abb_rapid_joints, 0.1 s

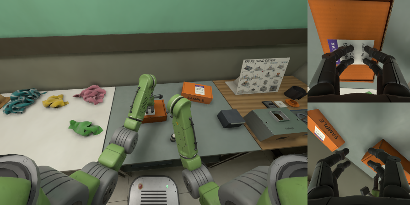R joints -19 -22 60 100 111 133 8, 508 -139 172, 57 -16 -81, -50 71 -49, 45, tips 19 -30 147, 18 31 146, -18 31 146, -18 -31 146. L joints -19 17 46 55 112 157 138, 558 31 90, 1 0 -100, -99 -12 -1, 23, tips 18 20 147, 18 -20 146, -18 -20 146, -18 20 146. Torso joints 676. Base. Head 0 50. Camera 108 0 699, 65 0 -76, 0 -100 0
T_ROB_R: MoveAbsJ [-19.0,-22.3,59.6,100.1,110.9,132.8,8.0], vmax, fine, tool0;
T_ROB_R: g_MoveTo 45.2;
T_ROB_R: Set_thumb [18.6,-30.5,146.7];
T_ROB_R: Set_index [18.4,30.7,146.4];
T_ROB_R: Set_middle [-18.4,30.7,146.3];
T_ROB_R: Set_ring [-18.4,-30.8,146.4];
T_ROB_L: MoveAbsJ [-19.2,16.6,45.8,54.5,111.9,157.2,137.8], vmax, fine, tool0;
T_ROB_L: g_MoveTo 23.2;
T_ROB_L: Set_thumb [18.3,19.7,146.9];
T_ROB_L: Set_index [18.4,-19.5,146.1];
T_ROB_L: Set_middle [-18.4,-19.5,145.9];
T_ROB_L: Set_ring [-18.4,19.6,146.4];
Set_torso [675.8];
Set_base [0.0,0.0,0.0];
Set_head [0.0,49.7];

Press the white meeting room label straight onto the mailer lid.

T_ROB_R: MoveAbsJ [-19.0,-22.1,59.6,99.8,110.8,132.8,8.0], vmax, fine, tool0;
T_ROB_R: Set_thumb [18.7,-30.6,146.7];
T_ROB_R: Set_index [18.4,30.8,146.3];
T_ROB_R: Set_middle [-18.4,30.8,146.2];
T_ROB_R: Set_ring [-18.4,-30.9,146.3];
T_ROB_L: MoveAbsJ [-19.0,16.4,47.9,52.6,110.7,158.9,136.2], vmax, fine, tool0;
T_ROB_L: g_MoveTo 24.3;
T_ROB_L: Set_thumb [18.2,20.1,147.0];
T_ROB_L: Set_index [18.4,-19.6,146.7];
T_ROB_L: Set_middle [-18.4,-20.3,147.2];
T_ROB_L: Set_ring [-18.4,19.9,146.8];
Set_head [0.1,49.7];
